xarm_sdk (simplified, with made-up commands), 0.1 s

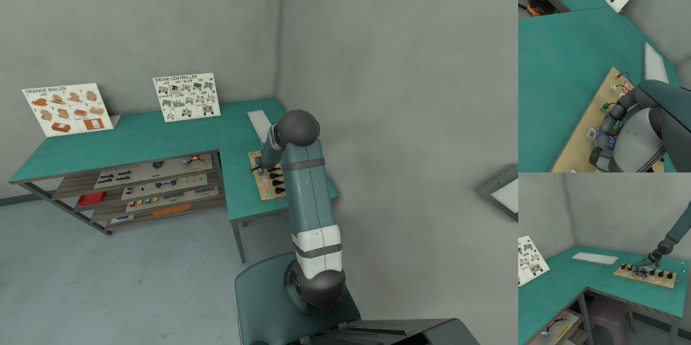R 637 -6 15, 3 0 -100, 100 -4 3, 0, tips 17 36 107, 19 54 108, 6 44 66. Base. Head -14 49. Camera 15 154 746, 64 -16 -75, -25 -97 0
arm.set_servo_cartesian([636.8, -6.2, 15.1, 178.5, -0.3, 87.5])
arm.set_gripper_position(0)
arm.move_thumb(17.1, 36.3, 106.6)
arm.move_index(19.2, 54.4, 108.3)
arm.move_middle(6.3, 43.6, 66.2)
base.move(0.0, 0.0, 0.0)
head.move(-14.4, 49.0)

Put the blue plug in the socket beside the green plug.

arm.set_servo_cartesian([637.1, -5.2, 12.0, 178.5, -0.2, 87.5])
arm.move_thumb(17.8, 39.6, 105.4)
arm.move_index(19.7, 51.3, 106.4)
arm.move_middle(6.3, 43.7, 66.4)
base.move(0.1, 0.0, 0.0)
